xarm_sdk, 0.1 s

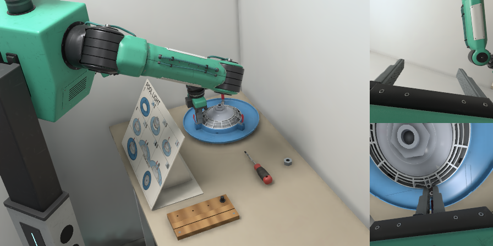R 556 -250 48, 0 -1 -100, -71 -70 1, 8. L 413 -59 407, 57 -78 27, 14 -23 -96, 110. Base. Camera -864 -1083 1202, 69 44 -58, 47 -88 -10
right.set_servo_cartesian([555.5, -250.1, 47.8, 179.7, -0.2, -45.2])
right.set_gripper_position(59)
left.set_servo_cartesian([412.6, -59.3, 406.6, -74.6, -1.1, -144.0])
left.set_gripper_position(850)
base.move(0.0, 0.0, 0.0)

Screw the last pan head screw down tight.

right.set_servo_cartesian([554.1, -251.0, 47.7, 179.9, -0.5, -66.7])
right.set_gripper_position(56)
left.set_servo_cartesian([412.3, -59.2, 406.8, -74.6, -1.1, -144.0])
